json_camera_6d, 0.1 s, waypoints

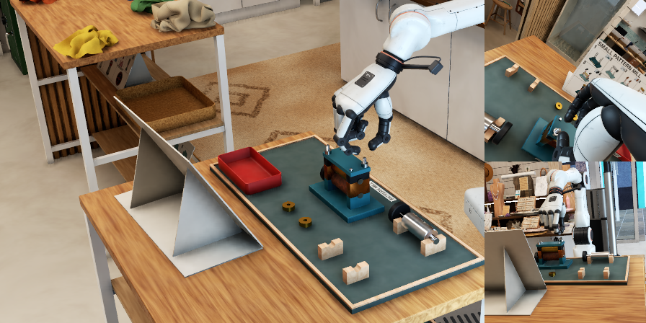R 272 -21 1807, 7 89 45, -90 25 -36, 9, tips 24 45 155, 25 89 156, 9 61 105, -14 57 94, -31 55 84. Camera 994, -8 -88 -46
{"arm": {"position": [0.272, -0.021, 1.807], "rotation": [0.427, 0.378, -0.822, -0.902, 0.246, -0.355], "gripper": 0.009, "thumb": [0.024, 0.045, 0.155], "index": [0.025, 0.089, 0.156], "middle": [0.009, 0.061, 0.105], "ring": [-0.014, 0.057, 0.094], "little": [-0.031, 0.055, 0.084]}}

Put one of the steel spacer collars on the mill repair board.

{"arm": {"position": [0.272, -0.021, 1.807], "rotation": [0.423, 0.388, -0.819, -0.903, 0.256, -0.345], "gripper": 0.009, "thumb": [0.024, 0.045, 0.154], "index": [0.025, 0.088, 0.157], "middle": [0.009, 0.061, 0.106], "ring": [-0.014, 0.057, 0.094], "little": [-0.030, 0.055, 0.084]}}
